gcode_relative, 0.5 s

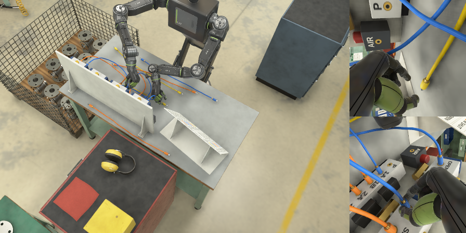R 645 -77 1020, 63 -28 -72, 3 94 -34, 2, tips 15 36 124, 16 60 125, 7 45 63, -10 43 56, -22 42 51. L 519 102 844, -4 74 -67, -100 -5 0, 17, tips 15 -25 124, 15 -70 126, 6 -44 74, -10 -40 65, -22 -39 59. Base. Camera 1390 687 2550, -42 -23 -88, -54 84 3

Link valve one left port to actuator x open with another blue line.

T1 G91 G1 X8.2 Y0.6 Z0.2 A0.0 B0.0 C0.0 S0.6
T1 M100 (thumb) 2.5 14.0 -8.6
T1 M100 (index) 3.3 -13.6 -8.5
T2 G91 G1 X0.0 Y0.0 Z0.0 A0.0 B0.0 C0.0 S17.7
